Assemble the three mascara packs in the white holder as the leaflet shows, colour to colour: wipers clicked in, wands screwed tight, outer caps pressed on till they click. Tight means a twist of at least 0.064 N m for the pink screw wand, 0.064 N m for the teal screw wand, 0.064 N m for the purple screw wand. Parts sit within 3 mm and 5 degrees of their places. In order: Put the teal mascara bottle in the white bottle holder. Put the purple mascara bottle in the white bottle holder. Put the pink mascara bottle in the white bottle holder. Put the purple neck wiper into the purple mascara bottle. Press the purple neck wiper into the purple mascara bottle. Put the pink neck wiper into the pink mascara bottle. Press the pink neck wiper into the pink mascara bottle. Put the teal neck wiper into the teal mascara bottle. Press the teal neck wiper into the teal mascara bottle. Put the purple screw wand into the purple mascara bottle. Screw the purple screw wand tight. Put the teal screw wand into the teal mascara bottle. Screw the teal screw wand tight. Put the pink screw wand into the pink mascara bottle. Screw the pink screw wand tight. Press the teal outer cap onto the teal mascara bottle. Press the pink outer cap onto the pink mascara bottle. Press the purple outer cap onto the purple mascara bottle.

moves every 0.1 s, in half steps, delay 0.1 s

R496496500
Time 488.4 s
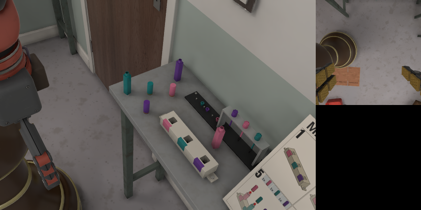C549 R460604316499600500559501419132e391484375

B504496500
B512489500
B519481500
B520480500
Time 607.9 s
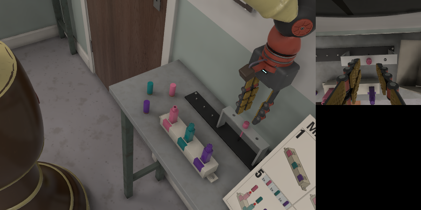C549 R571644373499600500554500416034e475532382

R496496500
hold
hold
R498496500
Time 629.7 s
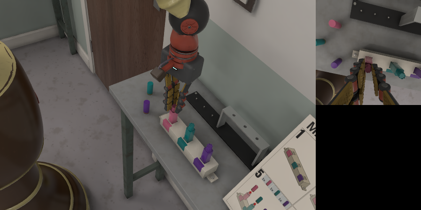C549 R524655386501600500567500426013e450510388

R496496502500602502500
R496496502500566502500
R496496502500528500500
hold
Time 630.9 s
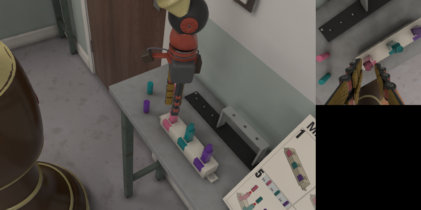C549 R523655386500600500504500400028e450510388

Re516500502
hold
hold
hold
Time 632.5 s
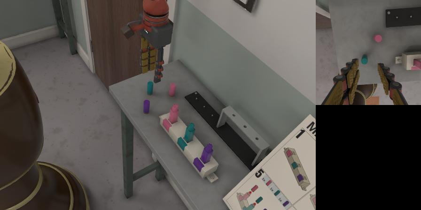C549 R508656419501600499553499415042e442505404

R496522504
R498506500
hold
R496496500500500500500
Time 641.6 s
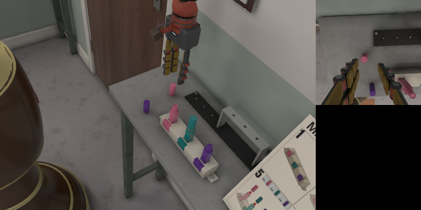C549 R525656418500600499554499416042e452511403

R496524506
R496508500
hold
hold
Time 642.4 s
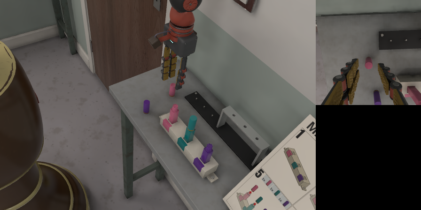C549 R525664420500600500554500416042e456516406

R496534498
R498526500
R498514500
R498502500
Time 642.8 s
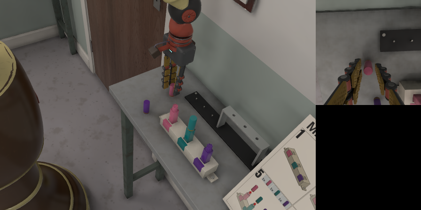C549 R525671419499600500554500416030e460521406

hold
R496496500500500498480
hold
R498496502500500500500
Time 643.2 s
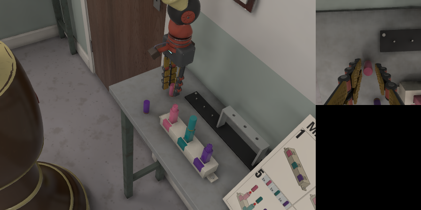C549 R525671419500600500554500416030e460521406

hold
hold
hold
hold
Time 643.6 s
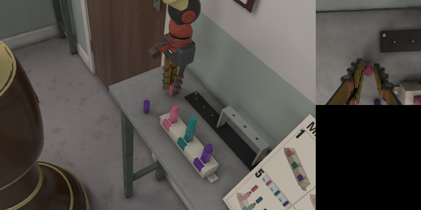C549 R525671419500600500554500416019e460521406

hold
hold
hold
hold
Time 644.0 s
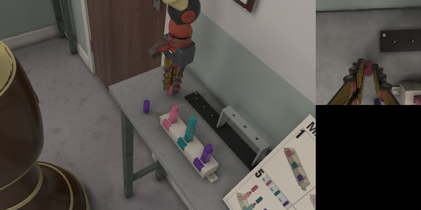C549 R525671419500600500554500416017e460521406

R498496500500500500492
hold
hold
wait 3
R496478500
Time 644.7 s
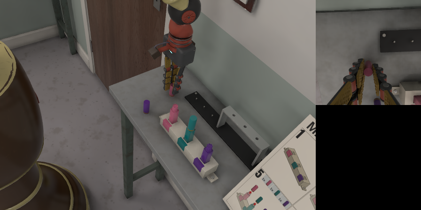C549 R525671419500600500554500416016e460521406

R496456496
R496432478
R494424456
R496420440
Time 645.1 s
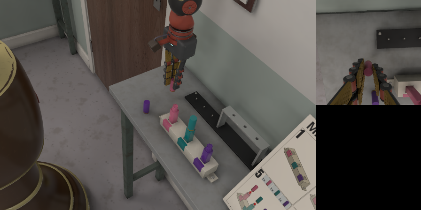C549 R525662416500600500554500416016e456516404

R497422432
R497422428
R495426426
R493436420
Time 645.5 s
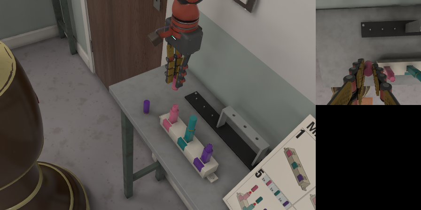C549 R525646402500600501554500416016e448507396

R493454418
R497482434
R496506458
R498512484
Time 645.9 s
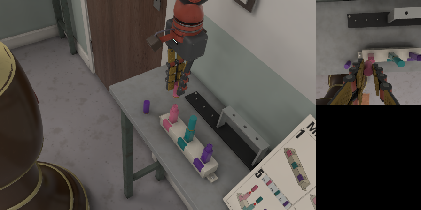C549 R524639387500600501554501416016e443502389

R498504496
hold
hold
R496496500
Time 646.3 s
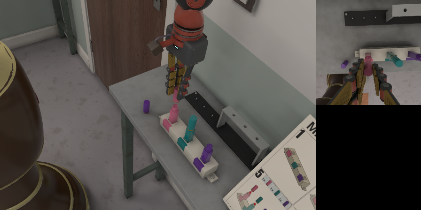C549 R524641386500600500554500416016e444503388

R498500500
R498514500
R498528502
R498528502
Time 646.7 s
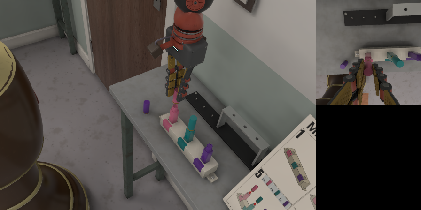C549 R524643386499600500554500416016e445504388

R498518500
R496514500
R494516500
R496518500
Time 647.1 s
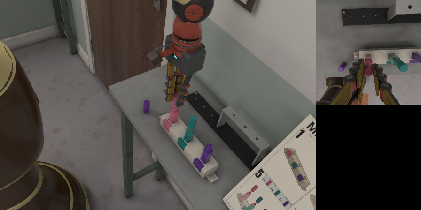C549 R524648386500600500554500416016e448506388

R496518500
R494516500
R492518500
R492518500
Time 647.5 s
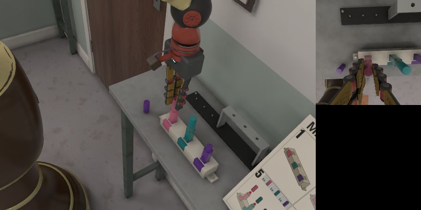C549 R524651386500600500554500416016e449508388

hold
R494510502
R496504502
R496496500
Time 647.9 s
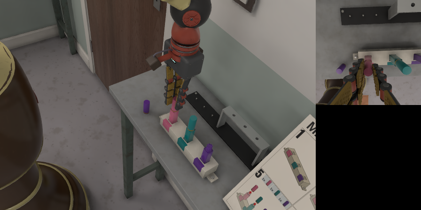C549 R524651386500600500554500416016e449508388

R496490500
R496488500
hold
hold
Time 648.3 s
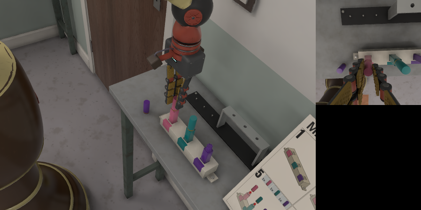C549 R524650386500600500554500416016e449507388

hold
hold
R498500500
R498504500500500500514
hold
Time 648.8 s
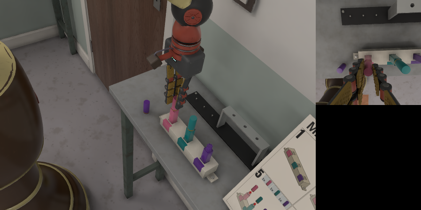C549 R524650386500600500554500416016e449507388

hold
hold
hold
hold
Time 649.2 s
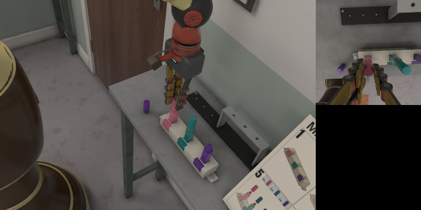C549 R524650386500600500554500416022e449508388

hold
hold
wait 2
R496474500
R492450504500500498511
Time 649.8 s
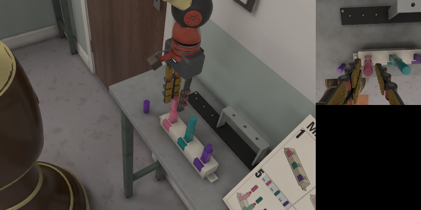C549 R524650386500600500554500416031e449508388

R474442520
R446458538
R430494551
R426532557
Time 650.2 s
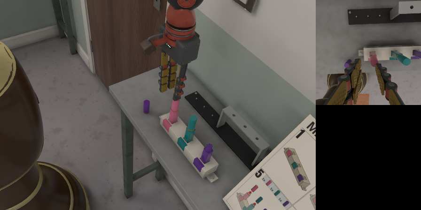C549 R519641390501600500554499416031e441501390

R438566548
R454578534
R472574518
R486554508
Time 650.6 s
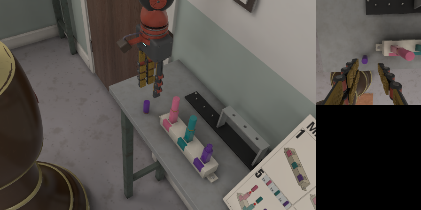C549 R506653400500600499554499416042e440503395

R494526502
hold
Re514500502
R498496502
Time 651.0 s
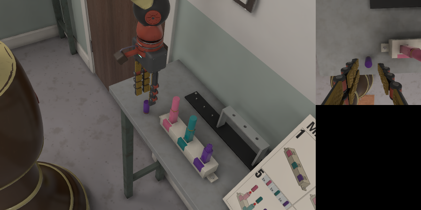C549 R505661401500600500554500416042e443506396

hold
R496502500
R496510498
R498522498500500500488
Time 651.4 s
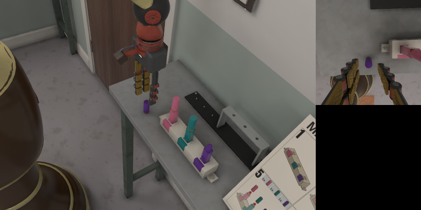C549 R505661401500600500554500416042e444506396

R498532500
R498536500
R498534500
R498528500
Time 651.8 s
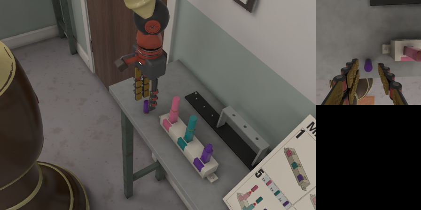C549 R505668401500600500554500416041e448510396

R498514500
hold
hold
R496496500500500500480
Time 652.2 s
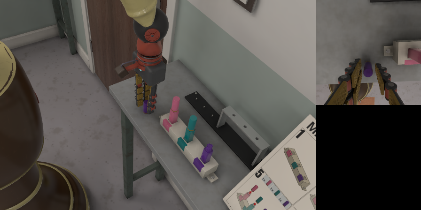C549 R505672401500600500554500416030e451513396

hold
hold
hold
hold
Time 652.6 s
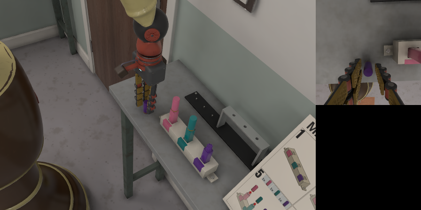C549 R505672400500600500554500416029e451513396

hold
hold
hold
hold
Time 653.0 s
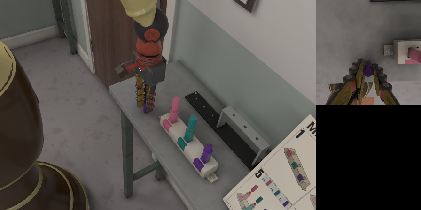C549 R505672400500600500554500416017e451513396

hold
hold
hold
R498476500
R500452498
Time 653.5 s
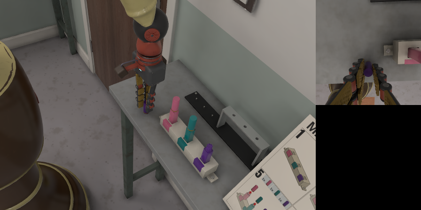C549 R505672400500600500554500416017e451513396

R506422490
R512404482
R520394474
R524394470
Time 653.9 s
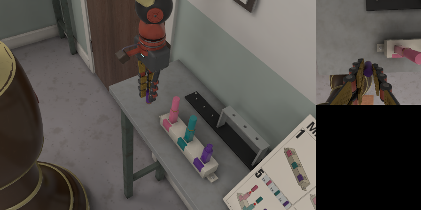C549 R507655398501600500554500416016e443505394

R530398464
R538406456
R548434442
R561464426
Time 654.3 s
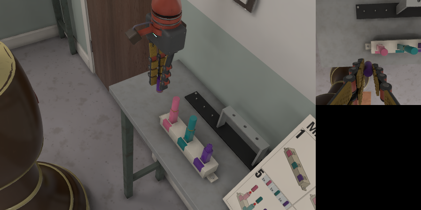C549 R514636390500600500554500416016e435497390

R569488417
R571494415
R569498417
R567498417
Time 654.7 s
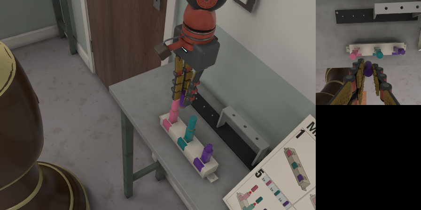C549 R529633373499600501554501416016e443501384

R565510419
R561522426
R542534448
R520536472
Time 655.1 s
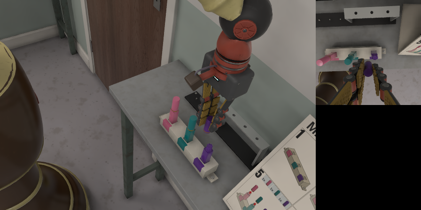C549 R542637357499600501554501416016e454510375

R504522490
hold
hold
hold
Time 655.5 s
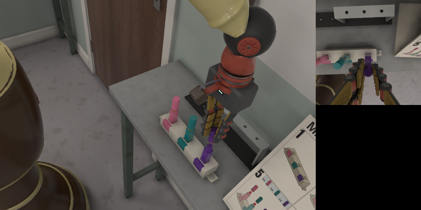C549 R544641354500600500554500416016e458514373

hold
hold
R498498500
R498498500
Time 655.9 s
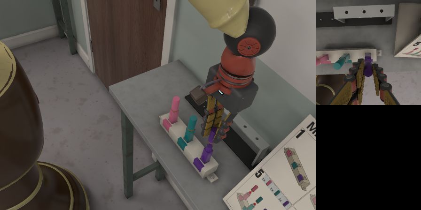C549 R544641354500600500554500416016e458514373

hold
hold
R498510502
R498524502
R496528502
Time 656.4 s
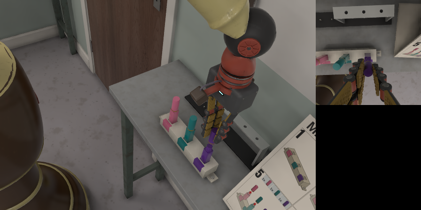C549 R544642354500600500554500416016e459515373

R498518500
R496514500
R496514500
R496516500
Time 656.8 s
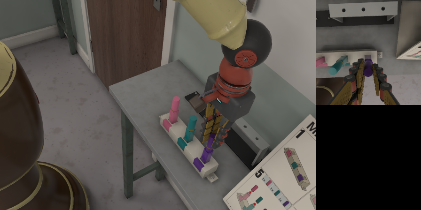C549 R544648354500600500554500416016e460517373

R496516500
R494518502
R492516502
R492516502
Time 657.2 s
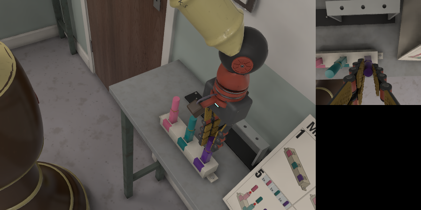C549 R544651354500600500554500416016e462519373

hold
R496510502
R496502500
R496496500
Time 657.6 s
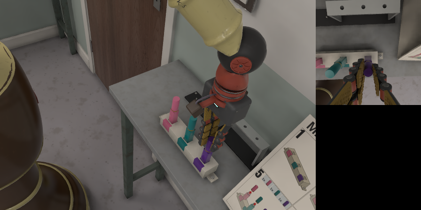C549 R544651354501600500554500416016e462519373

R496490500
R496488502
hold
hold
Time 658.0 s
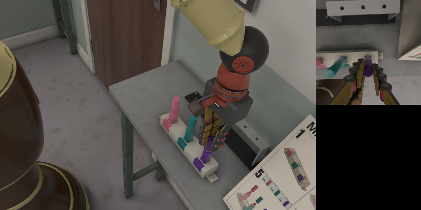C549 R544650354500600500554500416016e461518373

hold
R498496500
hold
R498498500
R498500500
R498502500500500500515
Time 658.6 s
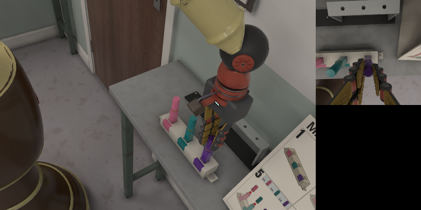C549 R544650355500600500554500416016e461518373

R496500500500500500513
hold
hold
hold
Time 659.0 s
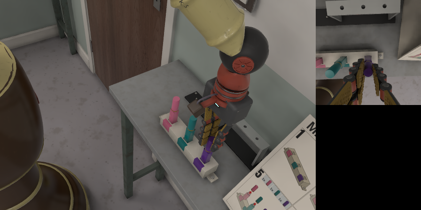C549 R544651354500600500554500416017e462519373

hold
hold
hold
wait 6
R496478502
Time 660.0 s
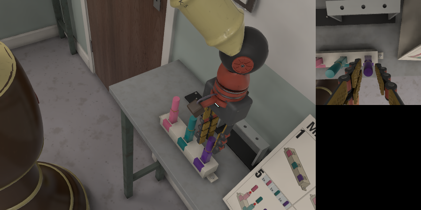C549 R544651354500600500554500416030e462519373

R496460500
R492436496
R482422492500500500540
R466416482500500500540
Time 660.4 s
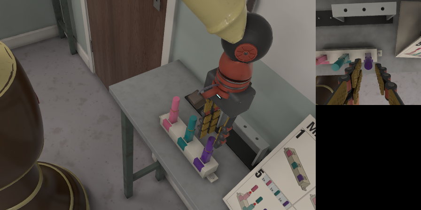C549 R543642354500600500554500416030e459515373

R452422472500500500540
R446430468500500500540
R448434468500500502540
R458448476500500502540
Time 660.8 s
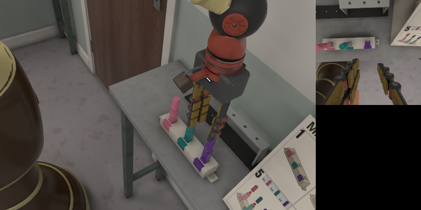C549 R534626348501600500554499416044e447505373

R472464484500500502540
R484482492500500502533
R494492498
hold
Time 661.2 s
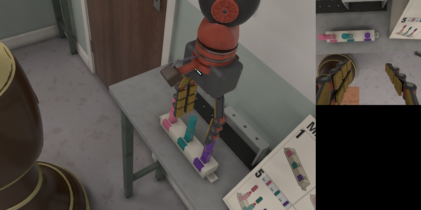C549 R529621345500600500554500416079e441500372

hold
hold
hold
hold
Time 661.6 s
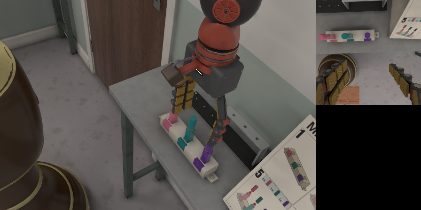C549 R529620345500600500554500416090e441500372

hold
hold
hold
hold
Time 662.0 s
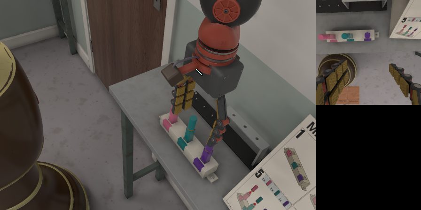C549 R529621345500600500554500416090e441500372

hold
hold
hold
hold
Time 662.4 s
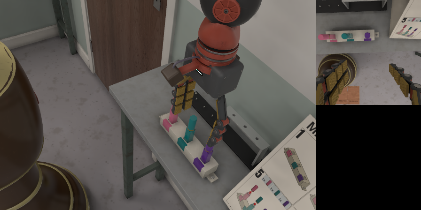C549 R529621345500600500554500416090e441500372

done
